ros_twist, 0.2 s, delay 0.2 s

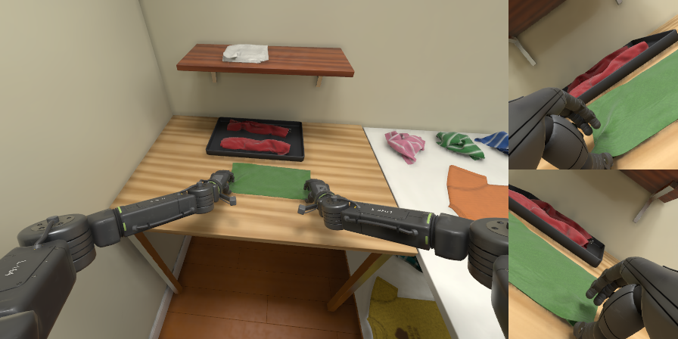R 629 -128 877, 38 17 -91, 92 -1 38, 29, tips 12 19 105, 17 61 105, 3 60 105, -10 61 102, -23 63 92. L 640 144 877, 37 -18 -91, -92 1 -38, 30, tips 12 -18 104, 17 -61 105, 3 -61 105, -10 -61 103, -23 -63 92. Base. Head 6 45. Camera 136 8 1471, 71 7 -70, 10 -100 0

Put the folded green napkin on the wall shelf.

right_twist: {linear: {x: -0.064, y: -0.003, z: 0.031}, angular: {x: -0.01, y: 0.06, z: 0.00}}
right_gripper: {position: 0.036}
right_thumb: {thumb_x: 0.000, thumb_y: -0.008, thumb_z: 0.000}
right_index: {index_x: 0.000, index_y: 0.008, index_z: 0.000}
right_middle: {middle_x: 0.000, middle_y: 0.007, middle_z: 0.000}
right_ring: {ring_x: 0.000, ring_y: 0.013, ring_z: 0.000}
right_little: {little_x: 0.000, little_y: 0.006, little_z: 0.000}
left_twist: {linear: {x: -0.064, y: 0.008, z: 0.033}, angular: {x: 0.00, y: 0.14, z: 0.01}}
left_gripper: {position: 0.037}
left_thumb: {thumb_x: 0.000, thumb_y: 0.010, thumb_z: 0.000}
left_index: {index_x: 0.000, index_y: -0.008, index_z: 0.000}
left_middle: {middle_x: 0.000, middle_y: -0.005, middle_z: 0.000}
left_ring: {ring_x: 0.000, ring_y: -0.009, ring_z: 0.000}
left_little: {little_x: 0.000, little_y: -0.007, little_z: 0.000}
cmd_vel: {linear: {x: 0.000, y: 0.000}, angular: {z: 0.00}}
head: {pan: 0.00, tilt: 0.00}
